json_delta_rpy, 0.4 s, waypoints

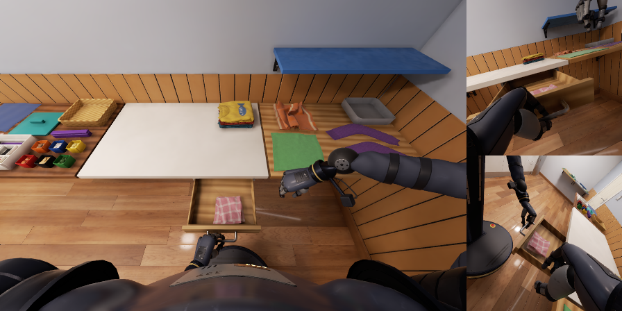R 349 -207 912, 0 -5 -100, -2 100 -5, 14, tips 15 26 124, 15 68 126, 6 43 74, -10 40 66, -22 39 59. L 226 46 731, 33 -48 -81, -93 0 -37, 0, tips 15 -37 124, 17 -56 125, 7 -44 66, -10 -41 58, -21 -40 53. Base. Head 0 53. Camera 124 0 1461, 60 0 -80, 0 -100 0

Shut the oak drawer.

{"right": {"position": {"x": -0.1, "y": -0.1, "z": 0.1}, "thumb": {"thumb_x": -0.2, "thumb_y": -0.3, "thumb_z": -0.4}, "index": {"index_x": -0.2, "index_y": -0.4, "index_z": -0.1}, "middle": {"middle_x": -0.1, "middle_y": 0.1, "middle_z": -0.1}, "ring": {"ring_x": -0.1, "ring_y": 0.2, "ring_z": 0.6}, "little": {"little_x": 0.7, "little_y": -0.1, "little_z": -0.4}}, "left": {"position": {"x": 1.9, "y": 0.5, "z": 3.4}, "rotation": {"roll": 0.0, "pitch": -0.1, "yaw": -0.1}, "thumb": {"thumb_x": 2.9, "thumb_y": -26.6, "thumb_z": -12.6}, "index": {"index_x": 4.4, "index_y": 26.7, "index_z": -13.0}, "middle": {"middle_x": 0.0, "middle_y": -0.5, "middle_z": -2.4}, "ring": {"ring_x": -1.0, "ring_y": -1.2, "ring_z": -1.3}, "little": {"little_x": -0.2, "little_y": -1.6, "little_z": -1.6}}}
